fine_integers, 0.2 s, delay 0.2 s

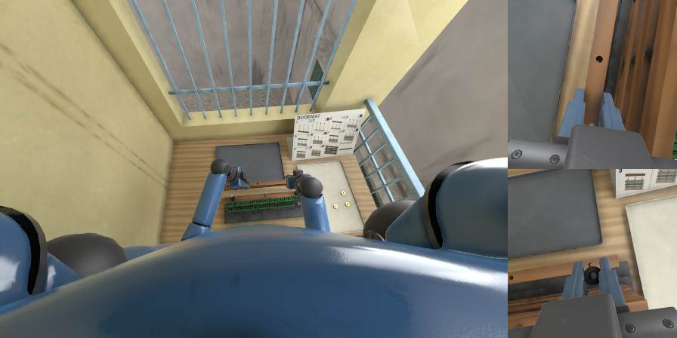R 384 -213 268, 53 -1 -85, 0 -100 1, 20. L 398 0 197, 0 -43 -90, -100 1 0, 21. Base. Camera 92 -6 988, 44 -4 -90, -10 -100 0
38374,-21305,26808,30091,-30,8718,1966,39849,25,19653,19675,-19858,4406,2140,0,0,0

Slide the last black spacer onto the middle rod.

34987,-12846,31141,30106,-41,8933,0,39636,-148,19925,19634,-19812,4500,40,19,11,1
